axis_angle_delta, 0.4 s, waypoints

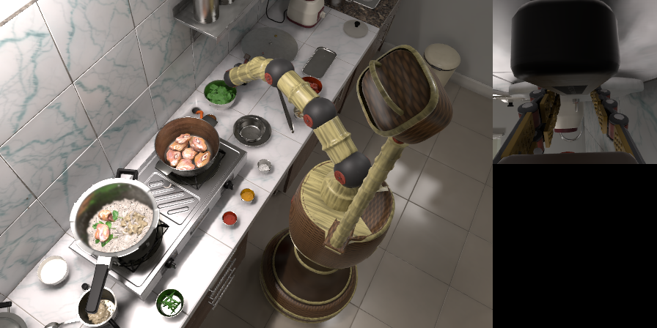R 691 -565 39, 1 -88 -48, 100 1 0, 41. Base. Camera 63 855 1618, 21 -48 -85, -88 -47 4

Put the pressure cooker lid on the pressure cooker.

position: 0.0 0.1 6.4; rotation: -1.00 -0.03 0.01 11.1; gripper: 3.1
base: 0.0 0.0 0.0
